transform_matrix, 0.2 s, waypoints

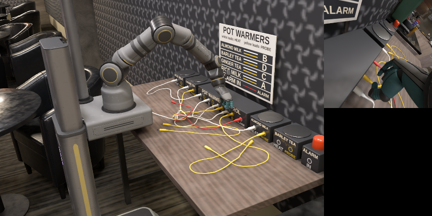R 511 -141 882, 7 17 -98, -5 -98 -18, 11, tips 15 22 90, 15 57 92, 6 37 62. Base. Camera -272 -1313 1513, 34 85 -40, 91 -40 -7
matrix: 0.996 -0.049 0.072 0.511 -0.060 -0.983 0.172 -0.141 0.062 -0.175 -0.983 0.882; gripper: 0.011; thumb: 0.015 0.022 0.090; index: 0.015 0.057 0.092; middle: 0.006 0.037 0.062
base: 0.000 0.000 0.000

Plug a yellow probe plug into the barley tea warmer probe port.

matrix: 0.984 0.172 0.038 0.487 0.164 -0.972 0.165 -0.156 0.065 -0.157 -0.985 0.892; thumb: 0.015 0.023 0.090; middle: 0.006 0.036 0.061
